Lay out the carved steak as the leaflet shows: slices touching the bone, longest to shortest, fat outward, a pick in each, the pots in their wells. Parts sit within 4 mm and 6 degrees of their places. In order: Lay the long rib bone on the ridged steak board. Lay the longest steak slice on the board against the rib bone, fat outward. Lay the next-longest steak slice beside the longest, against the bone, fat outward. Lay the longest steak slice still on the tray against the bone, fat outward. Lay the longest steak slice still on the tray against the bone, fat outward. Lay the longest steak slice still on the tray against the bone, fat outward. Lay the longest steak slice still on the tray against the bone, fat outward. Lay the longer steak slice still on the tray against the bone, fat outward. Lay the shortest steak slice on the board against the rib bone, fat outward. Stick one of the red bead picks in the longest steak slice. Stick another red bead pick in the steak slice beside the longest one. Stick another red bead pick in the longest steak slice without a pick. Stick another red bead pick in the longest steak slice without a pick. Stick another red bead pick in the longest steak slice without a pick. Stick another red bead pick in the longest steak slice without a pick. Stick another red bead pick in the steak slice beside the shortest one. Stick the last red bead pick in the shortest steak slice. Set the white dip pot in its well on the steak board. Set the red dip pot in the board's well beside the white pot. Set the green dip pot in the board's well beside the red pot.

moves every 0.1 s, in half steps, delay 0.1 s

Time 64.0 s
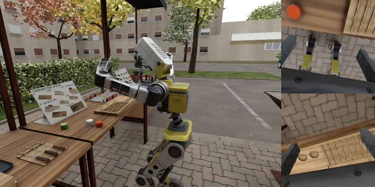C515 R494564587500600500462500407110e561512615 L435571536500600500538500593110e444536467

hold
R500494500 L500494500
R500480500e500482500 L500480500e500482500
R500464500e500464500 L500464500e500464500
R500456500e500456500 L500456500e500456500
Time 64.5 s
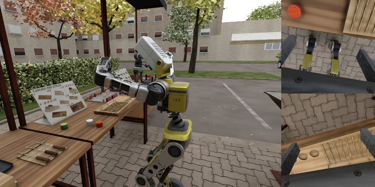C515 R494561587500600500462500408110e561511615 L435568536500600500538500593110e444534467

R500458500e500458500 L500458500e500458500
R500466500e500460500 L500466500e499462498
R500482500e499476503 L500482500e499478498
hold
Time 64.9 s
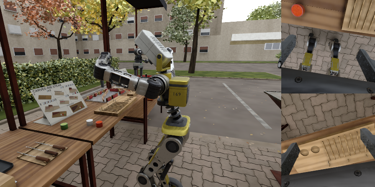C515 R494553587500600500462500407110e561502615 L435560536500600500538500593110e444525467

hold
hold
hold
L496498484e502488483
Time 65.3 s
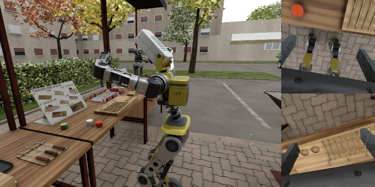C515 R494553587500600500462500408110e561501615 L435560536500600500538500593110e444524467

L487496466e501482462
L475494441e497492442
L469492421e496498429
L463494408e503490417
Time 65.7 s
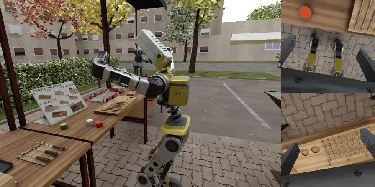C515 R494553587500600500462500407110e561501615 L432559527500600500538500593110e444522460

L462492406e508490417
L461490405e510500421
L460492403
L461492405
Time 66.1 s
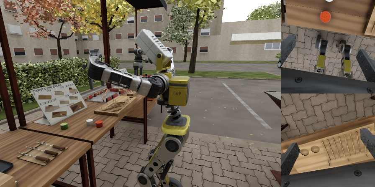C515 R494553587500600500462500407110e561501615 L423557506500600500538500593110e445521442

L461492405e522496434
L461492405e526492437
L461490405
L461492405
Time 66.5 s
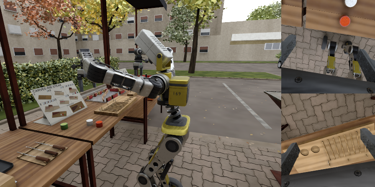C515 R494552587500600500462500407110e561501615 L415555486500600501538500593110e449522427

L461492405
L461492405
L462492406
L464492410
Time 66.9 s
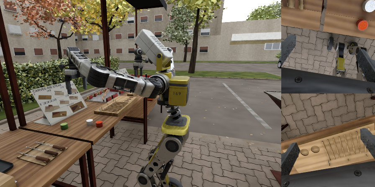C515 R494553587500600500462500407110e561501615 L406554465500600500538499593110e453525417

L467492418
L475494436
L483496459e508494493
L492498482
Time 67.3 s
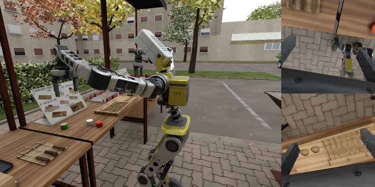C515 R494553587500600500462500408110e561501615 L400552449500600501538499593110e455527413

L497500495
hold
hold
hold
R502500503500504500500
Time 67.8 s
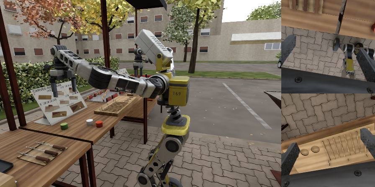C515 R494553587500600500462500408110e561501615 L399552447500600500538500593110e456526413

R505500509498508501500
R507500517499512503500
R509500525498518504500e525508504
R513500527496524505500e533510504
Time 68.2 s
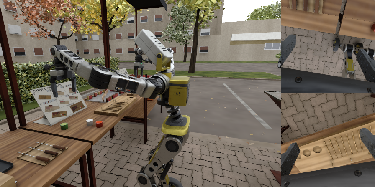C515 R495553589499600499457499410110e563503616 L399552447500600500538500593110e456526413

R515502530496528505500e536518507
R518506536494532506500e540526509
R521508536492536507500e544534512
R523512535490538506500e542540513
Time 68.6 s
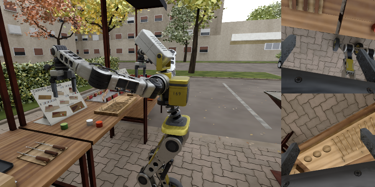C515 R498553596494600496440494421110e571506617 L399553447500600500538500593110e456526412

R522516534487540505500e542546513
R520522530484540504500e538552515
R518528524483540503500e534556515
R514534517480540502500e528564516
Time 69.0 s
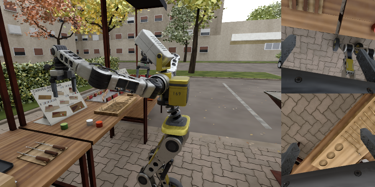C515 R503557603488599489420483443110e580517620 L399552447500600500538500593110e456526413

R508538509478538501500e519570517 L500500500
R500540500477534500500e505572518
R492542491477530497500e497574518
R485542478477526497500e483574519
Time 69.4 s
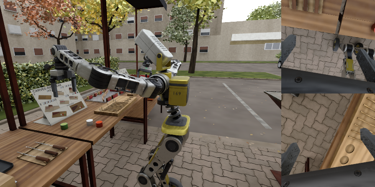C515 R505565605482596477407475471110e584532624 L399552447500600500538500593110e456525412

R478540466478522494500e473570518
R472536459480518493500e460566518
R468534452482514489500e445562517
R464528445487510489500e435548514
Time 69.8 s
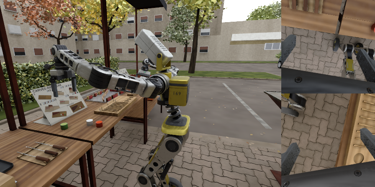C515 R500573599481591465403476492110e578547628 L399552447500600500538500593110e456525412

R462524439491506489500e428534511
R466520437495504487500e424528509
R468514436499502487500e420516505
R471512438505502488500e419500500
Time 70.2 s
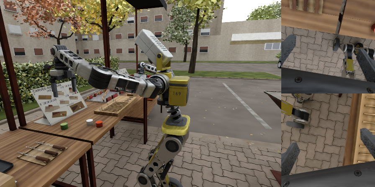C515 R492579586487590459401485499110e563556631 L399552447500600500537500593110e456526413

R475510441510502490500e423488498
R481508446515500489500e424482495
R485508453517500490500e429474492
R489508460519502494500e436468488
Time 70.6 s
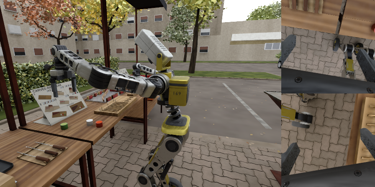C515 R487581573495594465400494499110e545555630 L399552447500600500538500593110e456525412

R490506467520502495500e443470489
R492506474520502495500e446466487
R494506481521504497500e454462485 Le500500500
R496504484520504498500e461462483
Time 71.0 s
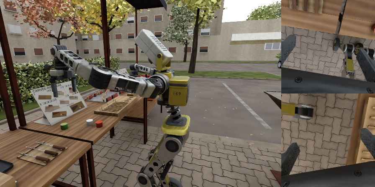C515 R485583566500598480400500500110e532548628 L399552447500600500538500593110e456525412

R497504490518504499500e469470486
R497502495516502500500e477470488
R498502497514502501500
R498502497510502501500e485482490
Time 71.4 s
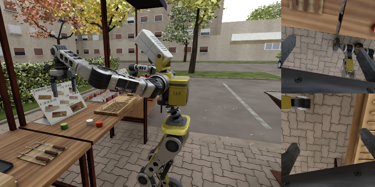C515 R484584563500600494400500503110e525540625 L399552447500600500538500593110e456526413

R497500499507502500500
R498500501
hold
hold
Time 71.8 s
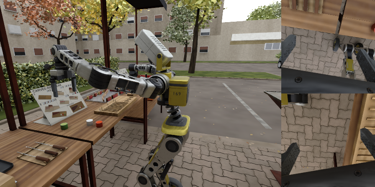C515 R483584563500600500400500504110e523538623 L399552447500600500538500593110e456526413

hold
B500500497
B500500490
B500500481
B500500472
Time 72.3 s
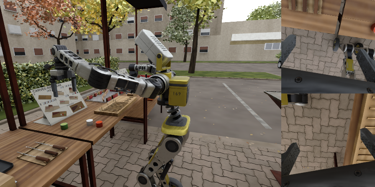C515 R484584564500600500400500505110e524538623 L399552449500600500539500592110e455526414

R501500502 L499500503 B500500464
B500500457
B500500450
B500500443
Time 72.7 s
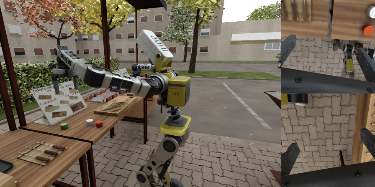C515 R491584570500600500401500516110e537538625 L394552465500600500548500588110e446526424

R502500499 L501500502 B500500436
B500500431
B500500427
R501500502 B500500423
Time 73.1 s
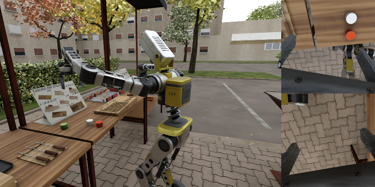C515 R505584579500600500406500534110e561538625 L390552494500600500564500577110e434526444

B500500420
B500500419
B500500418
L500500500 B500500417
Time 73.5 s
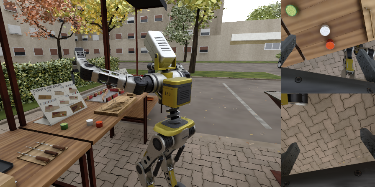C515 R525584587500600500417500555110e590538618 L393552532500600500580500560110e423526473

B500500418
B500500420
B500500423
B500500426
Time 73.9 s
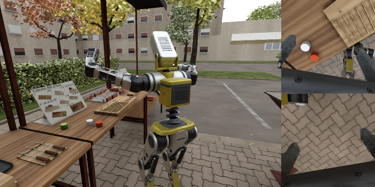C515 R547584589500600500433500574110e617538603 L405552568500600500592500538110e420526504

B500500430
B500500436
B500500442
B500500448
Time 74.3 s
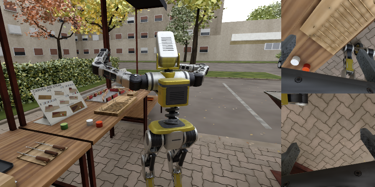C515 R566584587500600500450500587110e637538586 L423552597500600500598500518110e424526530

R498500501 B500500455
L497500499 B500500463
B500500471
B500500479
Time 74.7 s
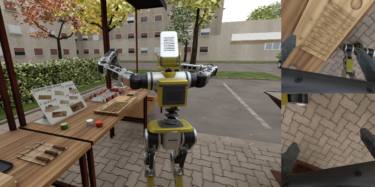C515 R578584584500600500462500593110e648538573 L437552613500600500600500504110e429526547

L499500498 B500500487
R497500499
B504500500
B511500501
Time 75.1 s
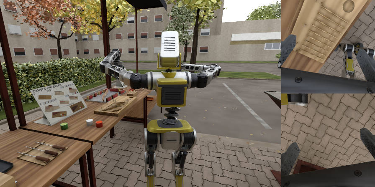C515 R581584582500600500467500594110e651538568 L442552617500600500600500500110e431526552

B519500500
B525500499
B532500499
L500500500 B538500499
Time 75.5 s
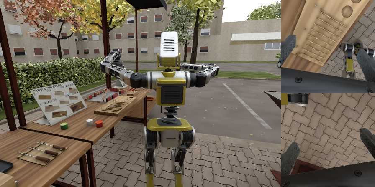C515 R581584589500600500466500594110e651538576 L442552624500600500600500500110e431526559

B543500499
B548500500
B554500500
B559500499
